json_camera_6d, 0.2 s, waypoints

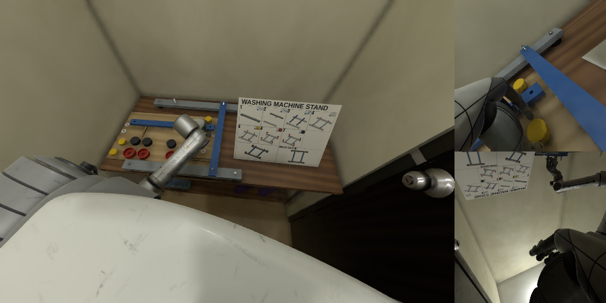R 281 406 368, 49 -67 -55, -60 -72 35, 104, tips 9 -10 133, 25 112 135, 7 113 135, -11 113 131. L -129 -78 841, -1 53 85, -14 84 -52, 23, tips 14 -25 134, 18 -79 136, 7 -48 69, -11 -46 61. Base. Camera 719, 0 -53 -85
{"right": {"position": [0.281, 0.406, 0.368], "rotation": [0.633, -0.159, 0.758, -0.596, -0.725, 0.346], "gripper": 0.104, "thumb": [0.009, -0.010, 0.133], "index": [0.025, 0.112, 0.135], "middle": [0.007, 0.113, 0.135], "ring": [-0.011, 0.113, 0.131]}, "left": {"position": [-0.129, -0.078, 0.841], "rotation": [0.990, 0.125, -0.069, -0.142, 0.841, -0.522], "gripper": 0.023, "thumb": [0.014, -0.025, 0.134], "index": [0.018, -0.079, 0.136], "middle": [0.007, -0.048, 0.069], "ring": [-0.011, -0.046, 0.061]}, "base": [0.000, 0.000, 0.000]}

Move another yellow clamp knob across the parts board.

{"right": {"position": [0.281, 0.406, 0.368], "rotation": [0.633, -0.160, 0.758, -0.596, -0.725, 0.345], "gripper": 0.104, "thumb": [0.009, -0.010, 0.133], "index": [0.025, 0.112, 0.135], "middle": [0.007, 0.113, 0.135], "ring": [-0.011, 0.113, 0.131]}, "left": {"position": [-0.165, -0.081, 0.825], "rotation": [0.994, 0.108, -0.036, -0.110, 0.843, -0.527], "gripper": 0.032, "thumb": [0.014, -0.017, 0.133], "index": [0.017, -0.085, 0.135], "middle": [0.007, -0.048, 0.075], "ring": [-0.011, -0.045, 0.067]}, "base": [0.000, 0.000, 0.000]}
